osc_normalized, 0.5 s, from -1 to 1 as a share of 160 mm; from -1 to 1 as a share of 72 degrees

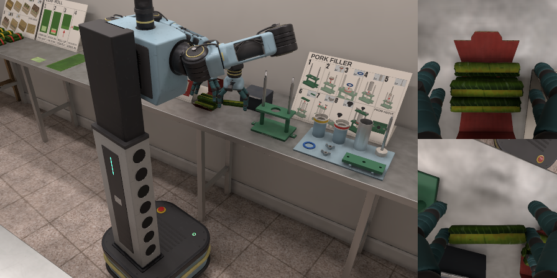R 370 -143 875, -1 0 -100, -49 87 0, 93, tips 19 -55 131, 19 55 131, -19 55 131, -19 -55 131. L 397 47 844, -24 -4 -97, -17 99 0, 109, tips 19 62 131, 19 -63 132, -19 -63 131, -19 63 131. Base. Camera -738 -1045 1639, 61 57 -55, 69 -73 0

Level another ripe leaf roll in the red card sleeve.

[0.061, 0.712, -0.053, -0.091, 0.220, -0.166, -0.66, 0.000, 0.000, 0.000, 0.000, 0.000, 0.000, 0.000, 0.000, 0.000, 0.000, 0.000, 0.000, -0.425, 0.427, 0.239, -0.007, 0.032, 0.002, -0.19, 0.000, -0.114, 0.002, 0.000, 0.093, 0.002, 0.000, 0.101, 0.002, 0.000, -0.102, 0.002, 0.000, 0.000, 0.000]
